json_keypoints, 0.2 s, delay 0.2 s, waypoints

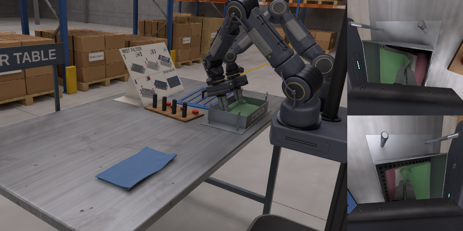R 380 -66 49, -37 0 -93, -93 1 37, 5. L 381 104 49, -37 0 -93, 93 0 -37, 5. Base. Camera -153 1400 491, 50 -80 -33, -84 -54 5
{"right": {"points": [424.6, -66.5, 160.3, 391.4, -66.3, 44.3, 368.3, -66.1, 53.6]}, "left": {"points": [425.3, 103.8, 160.0, 392.2, 104.1, 43.9, 369.0, 104.2, 53.2]}, "base": [0.0, 0.0, 0.000]}

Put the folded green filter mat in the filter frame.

{"right": {"points": [420.1, -65.3, 162.3, 401.3, -66.2, 41.5, 358.2, -66.2, 57.0]}, "left": {"points": [420.9, 104.6, 162.0, 402.2, 104.0, 41.2, 358.8, 104.3, 56.7]}}
